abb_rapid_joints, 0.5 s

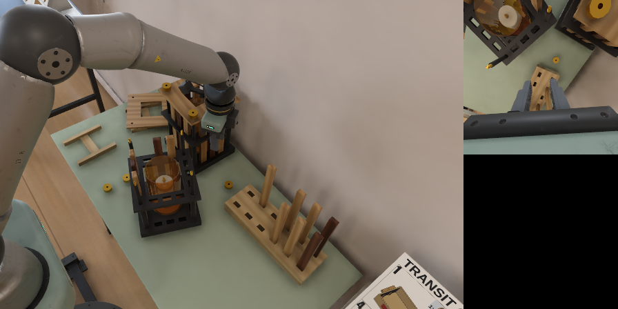R joints -3 33 -1 94 1 54 59, 588 28 295, 0 0 -100, 84 54 0, 30. Torso joints 592. Base. Camera 214 -436 985, 42 46 -78, 78 -62 6
MoveAbsJ [-3.5,32.7,-0.9,93.8,0.9,53.7,59.3], vmax, fine, tool0;
g_MoveTo 30.0;
Set_torso [591.7];
Set_base [0.0,0.0,0.0];

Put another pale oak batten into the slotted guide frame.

MoveAbsJ [1.4,43.6,-6.2,77.5,5.1,59.5,68.5], vmax, fine, tool0;
Set_base [0.0,-0.2,0.0];
